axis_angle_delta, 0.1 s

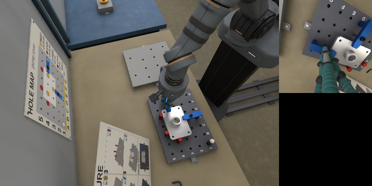R 541 38 942, 1 0 -100, -72 69 -1, 12. Base. Camera 792 233 1606, -24 -41 -88, -82 57 -4

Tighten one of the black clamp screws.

gripper: 2.6
base: 0.0 0.0 0.0
